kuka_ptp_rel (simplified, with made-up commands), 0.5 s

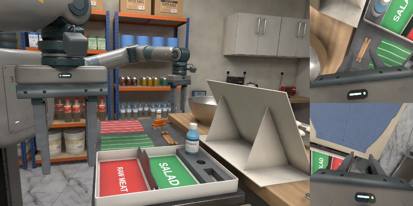R joints 106 59 -83 127 109 -101 -55, 450 -288 216, 0 1 -100, -82 -58 0, 61. L joints 120 57 -116 99 -74 87 3, 591 401 176, 0 0 -100, -57 -82 0, 61. Torso joints 653. Base. Camera 654 -593 387, -17 97 -18, 98 18 3

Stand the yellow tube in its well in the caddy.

R: PTP_REL {A1 -0.12, A2 0.01, A3 -0.06, A4 0.01, A5 -0.14, A6 0.08, A7 -0.04}
L: PTP_REL {A1 2.28, A2 12.99, A3 -1.42, A4 -0.70, A5 -4.80, A6 3.85, A7 -12.08}
L: GRIP(58.1)
SET_torso({t1 1.0})
